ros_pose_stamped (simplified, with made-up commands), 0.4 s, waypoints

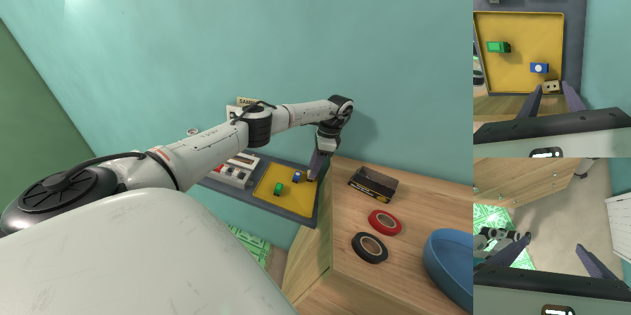R 307 -523 1064, 0 0 -100, 0 -100 0, 128. L 647 262 911, 0 0 -100, 82 57 0, 52. Base. Head 53 38. Camera 122 69 1343, 47 63 -62, 80 -60 0
right_pose: {position: {x: 0.3074, y: -0.5230, z: 1.0638}, orientation: {x: -1.000, y: 0.000, z: 0.000, w: 0.000}}
right_gripper: {position: 0.1280}
left_pose: {position: {x: 0.6472, y: 0.2622, z: 0.9111}, orientation: {x: -0.464, y: -0.886, z: 0.000, w: 0.001}}
left_gripper: {position: 0.0522}
base: {forward: 0.0000, left: 0.0000, turn_left: 0.000}
head: {pan: 0.929, tilt: 0.662}

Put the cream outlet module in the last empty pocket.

right_pose: {position: {x: 0.3073, y: -0.5225, z: 1.0639}, orientation: {x: -1.000, y: 0.000, z: 0.000, w: 0.000}}
left_pose: {position: {x: 0.6472, y: 0.2622, z: 0.9011}, orientation: {x: -0.468, y: -0.884, z: 0.002, w: -0.001}}
left_gripper: {position: 0.0122}
base: {forward: -0.0001, left: 0.0000, turn_left: 0.000}
head: {pan: 0.927, tilt: 0.663}
